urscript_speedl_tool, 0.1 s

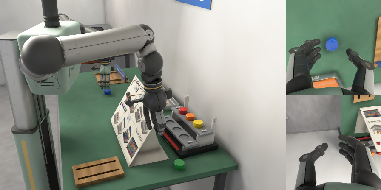R 55 485 773, 13 99 4, -28 0 96, 29, tips 0 -24 145, 23 23 147, 0 22 147, -23 22 147. L -243 726 1704, 0 100 0, 11 0 99, 70, tips 0 45 145, 23 -42 147, 0 -43 147, -23 -43 146. Base. Camera 1617, 0 43 90, 100 -1 0

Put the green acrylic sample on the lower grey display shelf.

speedl(in_tool([0.000, 0.000, 0.000, 0.00, 0.00, 0.00]), a=5) # right
rq_move(197) # right
set_thumb([0.000, 0.000, 0.000]) # right
set_index([0.000, 0.000, 0.000]) # right
set_middle([0.000, 0.000, 0.000]) # right
set_ring([0.000, 0.000, 0.000]) # right
speedl(in_tool([-0.016, -0.016, 0.000, 0.00, 0.00, 0.00]), a=5) # left
rq_move(113) # left
set_thumb([0.000, 0.000, 0.000]) # left
set_index([0.000, 0.000, 0.000]) # left
set_middle([0.000, 0.000, 0.000]) # left
set_ring([0.000, 0.000, 0.000]) # left
set_base([0.000, 0.000, 0.00])
